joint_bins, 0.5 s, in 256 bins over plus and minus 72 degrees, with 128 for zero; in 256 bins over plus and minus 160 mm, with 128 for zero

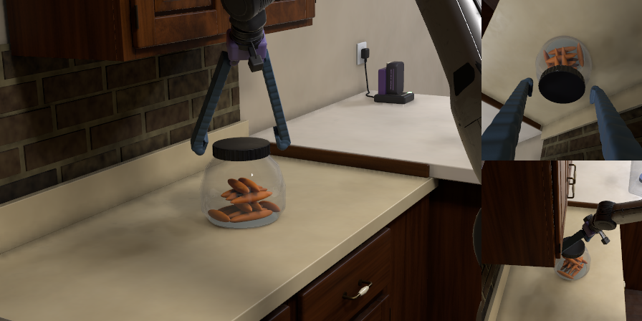R joints 70 28 94 -27 31 45, 242 -876 1095, -5 -54 -84, 100 -10 0, 164. Torso joints 127. Camera 618 869 1507, -20 -95 -25, -98 22 -3

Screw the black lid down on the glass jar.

138 126 132 172 118 55 220 128
